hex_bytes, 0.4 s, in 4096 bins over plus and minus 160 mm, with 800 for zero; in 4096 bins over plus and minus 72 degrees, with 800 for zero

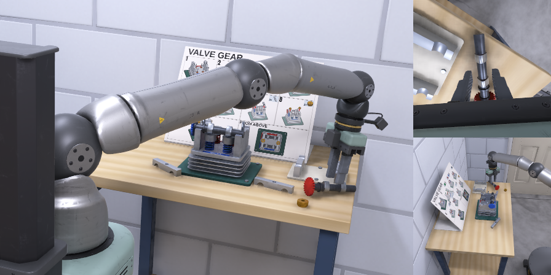R 354 499 1379, -10 99 -4, 34 0 -94, 32. Camera 545, 2 29 96, 100 -8 0

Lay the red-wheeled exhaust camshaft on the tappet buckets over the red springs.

81480591E800800800B4E
